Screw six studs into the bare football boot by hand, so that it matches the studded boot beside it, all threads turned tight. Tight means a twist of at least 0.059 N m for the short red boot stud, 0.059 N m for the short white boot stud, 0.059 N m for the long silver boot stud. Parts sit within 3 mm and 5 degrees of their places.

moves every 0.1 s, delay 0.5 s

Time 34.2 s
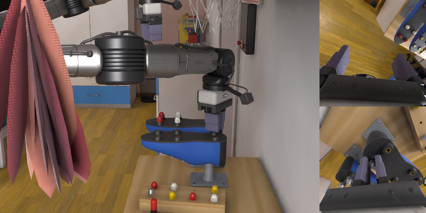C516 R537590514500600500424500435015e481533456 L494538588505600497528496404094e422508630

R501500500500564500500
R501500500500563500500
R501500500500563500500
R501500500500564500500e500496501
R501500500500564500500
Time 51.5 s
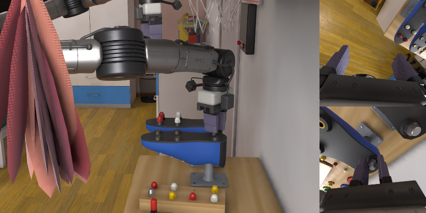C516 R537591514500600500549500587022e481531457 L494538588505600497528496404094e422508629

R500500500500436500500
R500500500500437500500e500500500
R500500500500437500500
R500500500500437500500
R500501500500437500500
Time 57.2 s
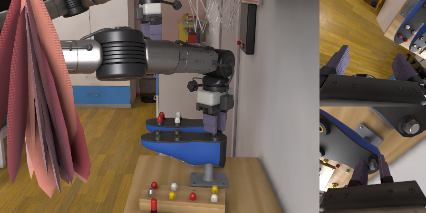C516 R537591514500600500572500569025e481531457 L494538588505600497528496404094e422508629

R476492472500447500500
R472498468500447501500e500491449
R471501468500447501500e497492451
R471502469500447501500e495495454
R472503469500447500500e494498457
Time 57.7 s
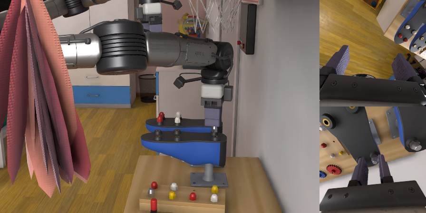C516 R535584512501600500510500600025e482525448 L494538588505600497528496404094e422508629

R473508469499448500500
R474515470499447500500
R478525476499447501500
R483532482500448501500e495515480
R489539489500455501500e498517491
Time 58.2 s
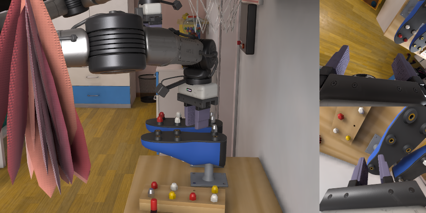C516 R522583497500600500432500573025e481522428 L494538588505600497528496404094e422508629

R494542494500466500500
R498538497500480500500
R500529500500492500500
R500516500
hold
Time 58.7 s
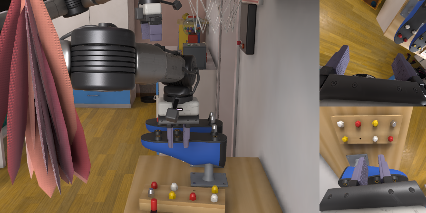C516 R510594483500600500402500481025e478529410 L493538588505600497528496404094e422508629

hold
hold
R500505500
R500511500500501500500
R500517500
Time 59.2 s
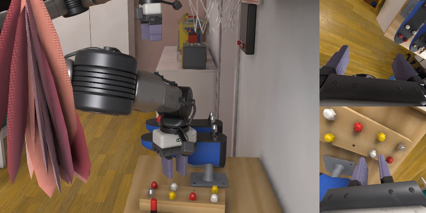C516 R509609482500600500410500457025e478536411 L494538588505600497528496404094e422508629

R500519500
R500516501
R500511501
R501505500
hold
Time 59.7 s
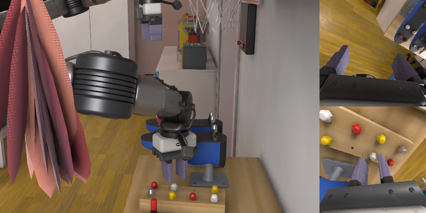C516 R509612482500600500409500458025e478538412 L494538588505600497528496404094e422508629

hold
hold
R500500501500500500475
hold
hold
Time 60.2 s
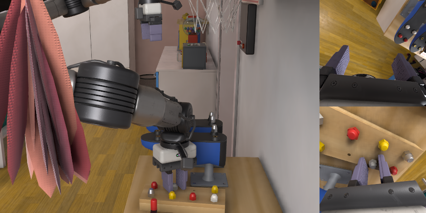C516 R509617482500600500409500458025e478541413 L494538588505600497528496404094e422508629

hold
hold
hold
hold
hold
R500498500
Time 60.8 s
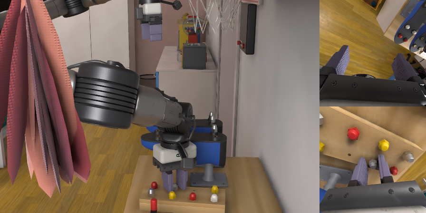C516 R509618482500600500409500458025e478541413 L494538588505600497528496404094e422508629

R500491500e500492498
R500482500e500488497
R500469500e500482495
R500458500500498500500e499476493
R500452499500489500500e498473493 Le499499500
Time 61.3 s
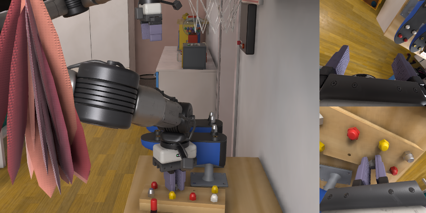C516 R509618482500600500409500458014e478541413 L494538588505600497528496404094e422508629

R501450500500477500500e498474494
R501455505500464501500e499478500 Le501504500
R501459513500455500500e502481509
R502475528500451500500e506491522
R504490541500451500500e510498537
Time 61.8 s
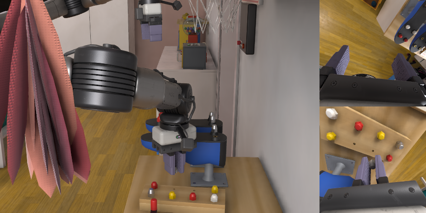C516 R509601482500600500412501453014e478531410 L493538588505600497528496404094e422507629

R505500549500450500500e511504546
R505501549500451500500e508505545
R504501546500450500500e506506545
R504500542500451499500e503505540
R503500533501451499500e502506532
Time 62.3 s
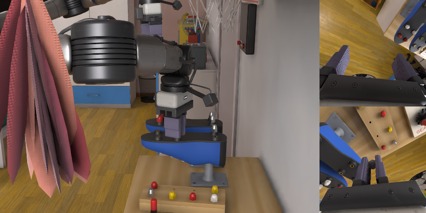C516 R510584492500600500468500405014e480524418 L494538588505600497528496404094e422508629

R502500523500454500500e500503522
R501500511500470500500
R500500504500488500500
hold
hold
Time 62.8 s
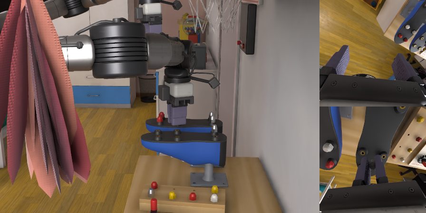C516 R512585515500600500552500415014e482527439 L494538588505600497528496404094e422508629

R500504500
R500508500
R500510500
R500509500
R501507500
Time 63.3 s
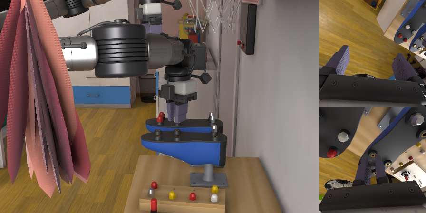C516 R512585518500600500573500431014e482527442 L494538588505600497528496404094e422508629

R501505500
R500504500
hold
R500502500
R500501500
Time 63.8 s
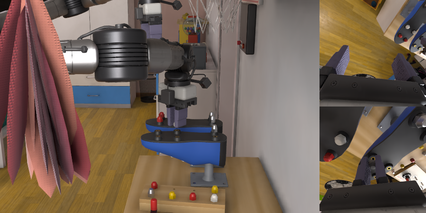C516 R512589518500600500573500431014e482529442 L494538588505600497528496404094e422508630

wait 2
R500501500500524500500
R500501500500549500500e500498500 Le500501500
R500501500500563500500
R500501500500564499500e500496501
R500501500500563499500
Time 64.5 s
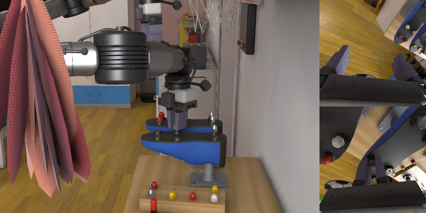C516 R512590518500600500573500431014e482530443 L494538588505600497528496404094e422508630

R500501500500563500500e500497501
R500501500500563500500
R500501500500563500500e500497501
R500501500500564500500
R500501500500564500500e500494502
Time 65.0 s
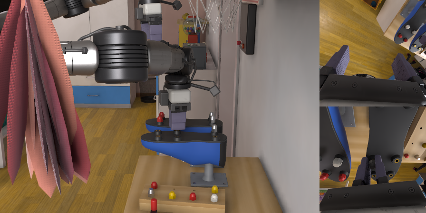C516 R512590517500600500493500400014e482529443 L494538588505600497528496404094e422509629

R500501500500563500500
R500501500500563500500
R500501500500563500500e500498501
R500501500500564500500
R500501500500564500500e500496502
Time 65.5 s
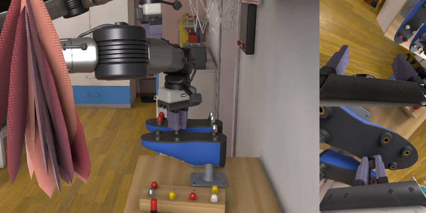C516 R512590517500600500412500452014e482528443 L494538588505600497528496404094e422509629

R500501500500563500500
R500501500500563500500e500494504
R500501500500563500500
R500501500500564500500
R500501500500564500500e500496503
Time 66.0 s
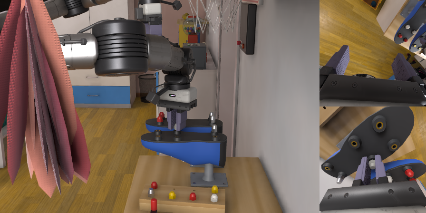C516 R512590517500600500426500567014e482526443 L494538588505600497528496404094e422508630

R500501500500564500500
R500501500500563500500e499492503
R500501500500563500500
R500501500500559500500
R500501500500539500500e499495502
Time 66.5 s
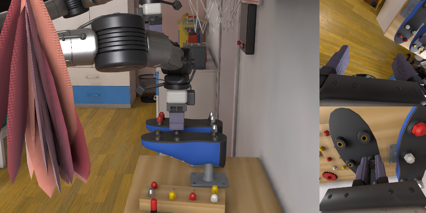C516 R512590517500600500527500596014e482523444 L494538588505600497528496404094e422508629

hold
hold
R500501500500500500500
hold
R500501500500500500510
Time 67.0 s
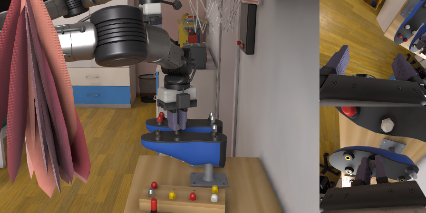C516 R512590518500600500597500523014e482520445 L494538588505600497528496404094e422508629

R500501500500500500508
hold
R500501500500499500500
R500500500
hold
R500499500500497500500
R500499500500482500500
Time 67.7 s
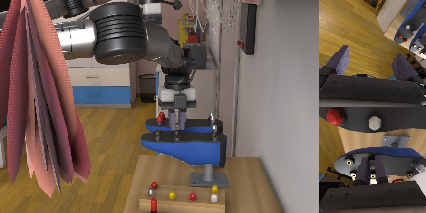C516 R512590518500600500599500516016e481520446 L494538588505600497528496404094e422508629

R500499499500465500500
R500500499500450500500e501506497
R500500500500441500500
R500500501500438500500e501505500
R500500500500437500500
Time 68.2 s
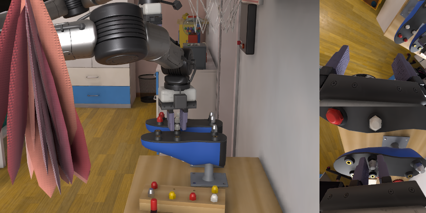C516 R512590518500600500598500521022e482520445 L494538588505600497528496404094e422508629

R500500500500437500500
R500501500500436500500e500504498
R500500500500436500500
R500499500500436500500
R500500500500437500500e501505500
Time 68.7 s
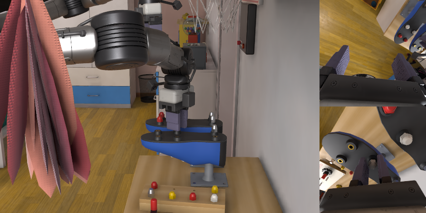C516 R512590517500600500541500591022e482523444 L494538588505600497528496404094e422508630

R500501500500437500500
R500500500500437500500
R500500500499437500500e500504500
R500500500500436500500
R501500500500436500500e500500501
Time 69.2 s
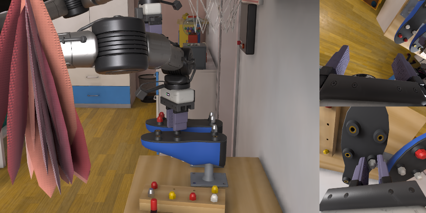C516 R512590517500600500435500576022e482526443 L494538588505600497528496404094e422508629

R501500499500437500500
R500499500500437499500
R499500500500436500500e500503498
R500501500500436500500
R500500501500436500500
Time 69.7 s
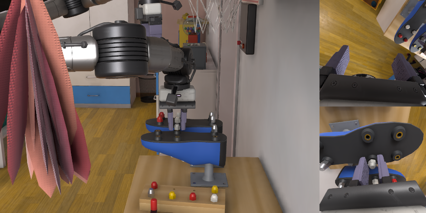C516 R512590518500600500403500475022e482528443 L494538588505600497528496404094e422508629

R500501500500437500500e500502500
R500500500500437500500
R500500500500441500500
R500500500500462500500
R500500500500484500500
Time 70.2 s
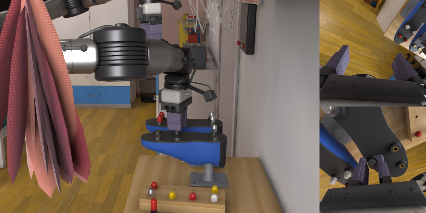C516 R512590517500600500480500402022e482530442 L494538588505600497528496404094e422508630

hold
hold
R500500500500501500489
hold
hold
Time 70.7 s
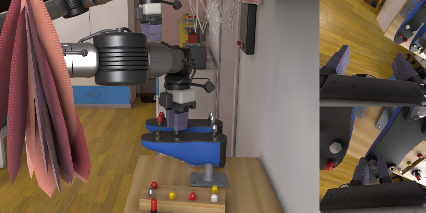C516 R512590517500600500564500423022e482531442 L494538588505600497528496404094e422509629

hold
hold
hold
R500500500500504500500
R500500500500524500500e500497501
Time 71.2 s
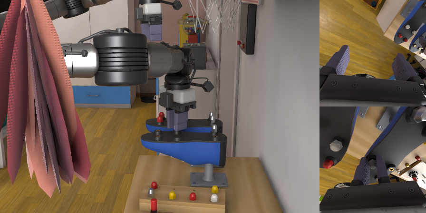C516 R512590517500600500564500423015e482531442 L494538588505600497528496404094e422509629

R500500500500547500500
R500500500500560500500e500494502
R500500500500563500500
R500500500500564500500
R500500500500564500500e500497501
R500500500500564500500
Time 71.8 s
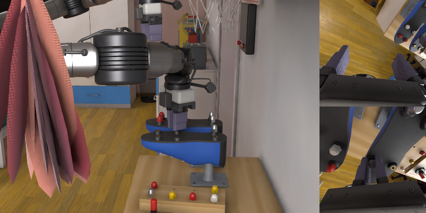C516 R512590517500600500546500411015e482531442 L494538588505600497528496404094e422508629

R500500500500564500500
R500500500500564500500e500498501
R500500500500563500500
R500500500500563500500e500495502
R500500500500563500500
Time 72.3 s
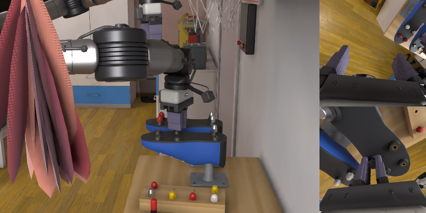C516 R512590517500600500432500426015e482529443 L494538588505600497528496404094e422508629

R500500500500563500500e500495502
R500500500500564500500
R500500500500563500500e500494503
R500500500500563500500
R500500500500564500500
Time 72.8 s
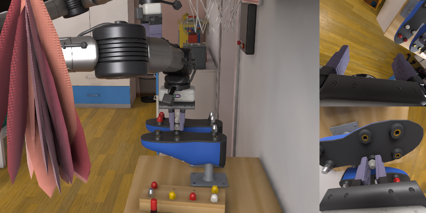C516 R512590517500600500404500529015e482527443 L494538588505600497528496404094e422508629

R500500500500564500500e500495503
R500500500500563500500
R500500500500563500500e499493501
R500500500500564500500
R500500500500562500500e499492502
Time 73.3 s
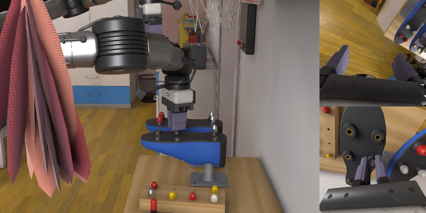C516 R512590517500600500473500596015e482525444 L494538588505600497528496404094e422508629

R500500500500556500500
R500500500500547500500
R500500500500529500500
hold
hold
